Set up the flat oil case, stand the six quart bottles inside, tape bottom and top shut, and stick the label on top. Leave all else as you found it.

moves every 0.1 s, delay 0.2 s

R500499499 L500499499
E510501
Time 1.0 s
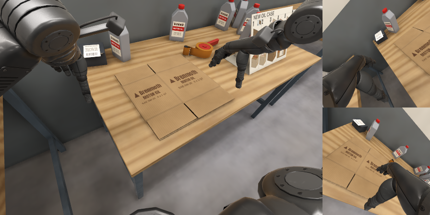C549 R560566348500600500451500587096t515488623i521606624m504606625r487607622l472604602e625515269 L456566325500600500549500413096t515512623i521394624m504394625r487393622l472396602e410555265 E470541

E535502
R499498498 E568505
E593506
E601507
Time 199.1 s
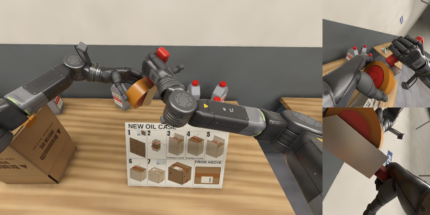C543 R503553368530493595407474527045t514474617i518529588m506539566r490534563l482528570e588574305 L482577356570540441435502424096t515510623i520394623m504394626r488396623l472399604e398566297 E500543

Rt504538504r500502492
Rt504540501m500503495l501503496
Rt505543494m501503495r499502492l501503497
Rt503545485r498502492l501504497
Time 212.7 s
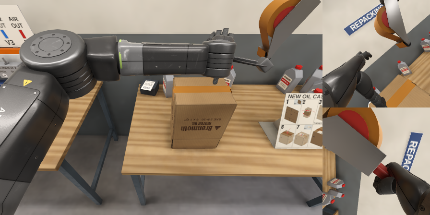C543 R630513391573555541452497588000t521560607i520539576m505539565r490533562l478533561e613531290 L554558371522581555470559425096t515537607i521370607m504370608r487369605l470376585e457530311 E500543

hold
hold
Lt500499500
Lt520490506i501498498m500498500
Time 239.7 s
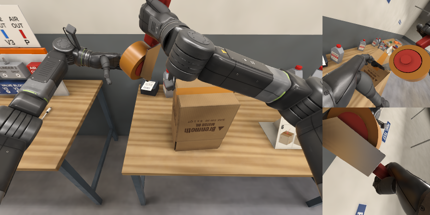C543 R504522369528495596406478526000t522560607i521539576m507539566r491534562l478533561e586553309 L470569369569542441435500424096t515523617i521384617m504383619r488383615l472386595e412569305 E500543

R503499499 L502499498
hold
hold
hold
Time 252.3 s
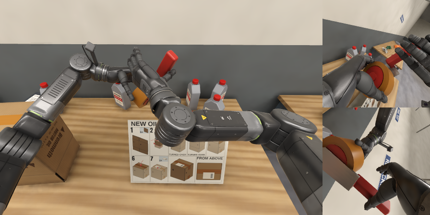C543 R497551351529496596406478527096t515489623i521605625m504606625r487607622l472604602e582574307 L487577358570543443436501423096t513512623i522394624m503394626r486396622l472399604e408581298 E500543

R531466492488507513500 L467486522505491514500e489471504
R539470493487508515500 L464495525505490515500e490473503
R545479492487508515500 L467511523505490516500e490482498
R549486491487508515500 L471527519505490517500t502454502i496525504m502520501
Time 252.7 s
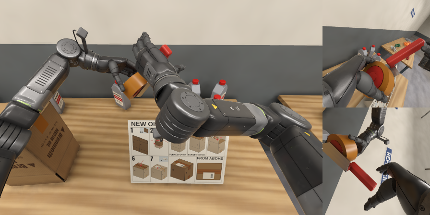C543 R505541346535512593412469537096t515488623i521605625m504606625r487607622l472604602e578571309 L476573365568556452444496417096t513512623i522394624m503394626r486396622l472399604e405573299 E500543

R550491490487508514500 L478541514506489518500
R550494489488508514500 L482550511506489518500
R550495488488509514500 L485555509506489518500
R550497487488509515500e521500491 L486556509506488518500
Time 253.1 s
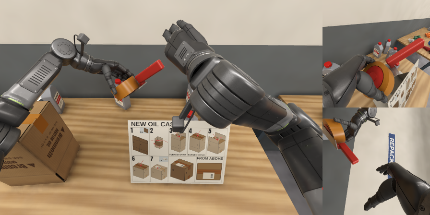C543 R523537342540535585424461552096t515488623i521605625m504606625r487607622l472604602e583570308 L465585373559573465458491410096t513512623i521395624m503394626r486396622l472399604e401569298 E500543

R550497485487508515500e528493489 L487555509506488518500
R550497484487508515500e538485485 L487556509506488519500
R550496483487508514500e545479480 L487556508506489519500
R549496482487508514500e548478474 L487556508506489519500
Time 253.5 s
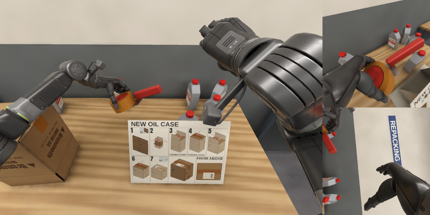C543 R541537337539556573438457566096t515488623i521605625m504606625r487607622l472604602e592570304 L459608378544587479475489404096t514512623i521395624m503394626r487396622l472399604e398574294 E500543

R548496480487508514500e548481469 L488556508506489518500
R547497480487508514500e550482461 L488557509506488518500
R546499479487508514500e549483454 L488558509506488518500
R545501479487508515500e548486446 L488556509506489518500
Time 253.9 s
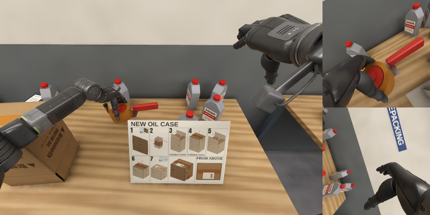C543 R559537330533574558453459579096t515488623i521605625m504606625r487607622l472604602e609563295 L453631382524597491491492401096t514512623i521395624m503395626r487397622l472399604e399578293 E500543

R541509479487507515500e545492438 L490551507505491515500t500455502i495524504m503519501
R537518481487507515500e542493427 L493542505503494510500
R531525483488507513500e536494424 L496531502502496506500
R525526485489507512500 L498516500
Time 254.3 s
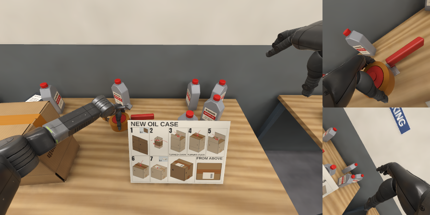C543 R575540322523588542469466589096t515488623i521605625m504606625r487607622l472604602e627557276 L447652385503600499505499400096t515512623i521395624m504395626r487397622l472399604e406585295 E500543

R520527487491506511500 L499509499
R517524489492505509500
R514521490493504507500 L499500499
R513518491493504507500 L499498499
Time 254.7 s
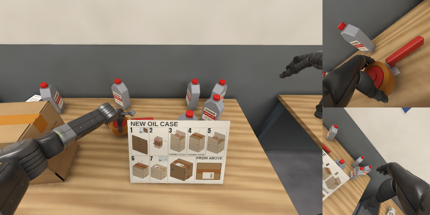C543 R585551317511596527482475595096t515488623i521605625m504606625r487607622l472604602e638553247 L447660386500600500508500400096t515512623i520395624m504395626r487397622l472399604e410589295 E500543

R513518492494504508500 Lt499455502r505511502
R513517493494504508500
R512515493495503506500
R507510495497502504500 Li496523504r504510501
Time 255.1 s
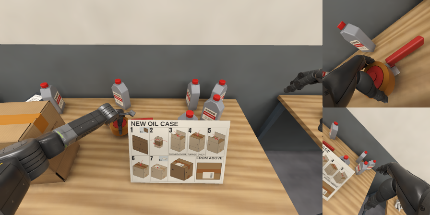C543 R590558314503598518489483598096t515488623i521605625m504606625r487607622l472604602e638536222 L447660386500600500508500400096t515512623i520395624m504395626r487397623l472399604e411590296 E500543

R503504497
hold
hold
Lt498456503
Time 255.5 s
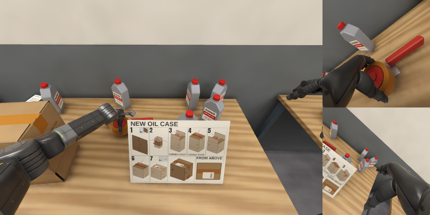C543 R592562312498599514492486599096t515488623i521605625m504606625r487607622l472604602e636533216 L447660386500600500508500400096t515512623i521395624m504395626r487397623l472399604e410590296 E500543

hold
hold
R497499499 L498498500
hold
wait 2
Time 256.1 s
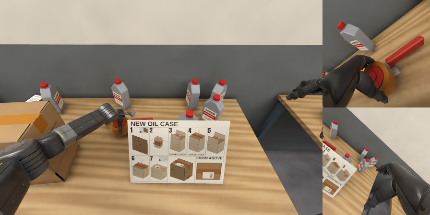C543 R592562312498599514492486599096t515488623i521605625m504606625r487607622l472604602e636533216 L446660386500600500508500400096t514513623i521395624m504395626r487397622l472399604e410590296 E500543

L499501499
L499506498501499499500
L500511498502499499500
L500512498
L500509499
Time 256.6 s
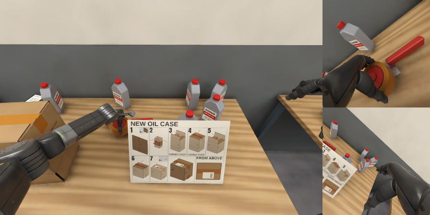C543 R592562312498599514492486599096t515488623i521605625m504606625r487607622l472604602e636533216 L446661386500600500508500400096t514513623i521395624m504395626r487397622l472399604e411590296 E500543

L499506500501499500500
hold
L499500499
hold
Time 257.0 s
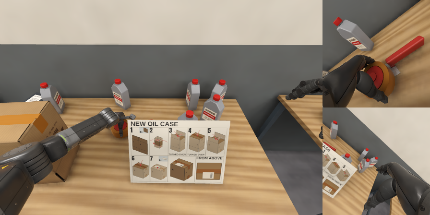C543 R592562312498599514492486599096t515488623i521605625m504606625r487607622l472604602e636533216 L446666386501600502509502400096t514513623i521395624m504395626r487397622l472399604e412593295 E500543

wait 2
L499500499t497470504i498512503m501513502r502506501
Lt499489503i499506502m500505501r501503501
Lt500501500i500500499m500499500r500499500
Lt500501500i500499499m500499499r500499500l500498499
Lt501500500m500498498r500498499l500497498
Lt501500500i499498499m500498498r500498499l500497498
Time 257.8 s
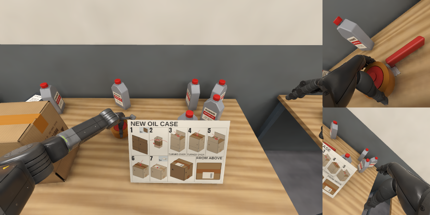C543 R592562312498599514492486599096t515488623i521605625m504606625r487607622l472604602e636533216 L446666386501600502510502400096t514516622i521394623m504394626r487396622l472399604e413593295 E500543

Lt500503498i499494497m500496497r501494497l500495496
Lt500512494i500488493m500489494r501493496l499487491
Lt503513492i500483488m500488492r501485491l498484488
Lt500514489i501483487m500483487r500481486l497484486
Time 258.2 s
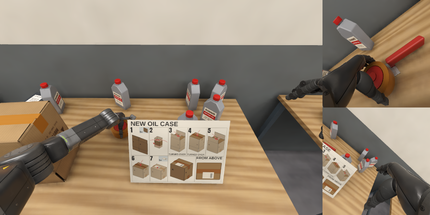C543 R592562312498599514492486599096t515488623i521605625m504606625r487607622l472604602e636533216 L446666386501600502510502400096t515518621i520389621m504390623r487391620l473396602e413593295 E500543

Lt499510491i500489492r500485489
Lt499506493i500495496r500492493
Lt500503496m500497497r500496497l499496495
Lm500498499
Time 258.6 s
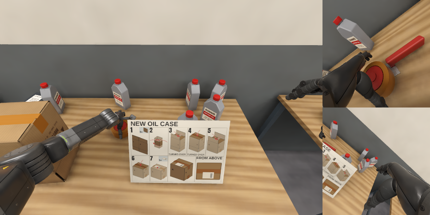C543 R592562312498599514492486599096t515488623i521605625m504606625r487607622l472604602e636533216 L446666386501600502510502400096t515535609i521371608m504372610r487372607l470378588e413593295 E500543

Rt511507502i501506498m500502500
Rt543533499i502518491m500510498r500506498l500501499
Rt559563483i504526485m500522495r498514495l497504497
Rt544584463i504529479m500535486r496528485l493511492
Rt499584453i504524479m500532483r496529480l490516486
